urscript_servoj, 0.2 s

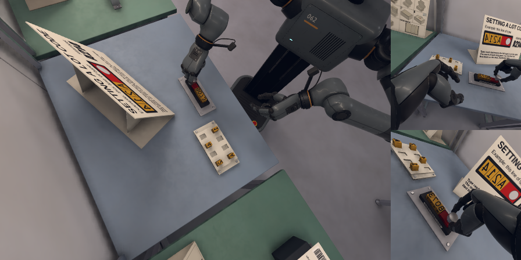R joints 96 107 -100 119 -100 48 -140, 510 -308 64, 1 0 -100, 100 -4 1, 11, tips 17 28 123, 25 65 125, 6 45 63, -14 43 56. L joints 62 65 -50 122 -110 51 -88, 468 -44 121, -11 -72 -68, -99 1 15, 17, tips 16 -23 123, 26 -70 125, 6 -44 75, -13 -40 66. Torso joints 553. Base. Camera 879 -118 715, -29 -8 -95, -58 80 11
servoj([1.6783, 1.8693, -1.7404, 2.0701, -1.7491, 0.8318, -2.4391]) # right
rq_move(225) # right
set_thumb([0.017, 0.028, 0.123]) # right
set_index([0.025, 0.065, 0.125]) # right
set_middle([0.006, 0.045, 0.063]) # right
set_ring([-0.014, 0.043, 0.056]) # right
servoj([1.0744, 1.1337, -0.8771, 2.1313, -1.9120, 0.8923, -1.5280]) # left
rq_move(210) # left
set_thumb([0.016, -0.023, 0.123]) # left
set_index([0.026, -0.070, 0.125]) # left
set_middle([0.006, -0.044, 0.075]) # left
set_ring([-0.013, -0.040, 0.066]) # left
set_torso([0.553])
set_base([0.000, 0.000, 0.0000])

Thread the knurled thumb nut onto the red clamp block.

servoj([1.6751, 1.8681, -1.7414, 2.0719, -1.7544, 0.8286, -2.4340]) # right
rq_move(255) # right
set_thumb([0.020, 0.043, 0.119]) # right
set_index([0.024, 0.050, 0.120]) # right
set_ring([-0.013, 0.043, 0.056]) # right
set_index([0.025, -0.070, 0.125]) # left
set_middle([0.006, -0.044, 0.074]) # left
set_base([0.000, 0.000, 0.0003])
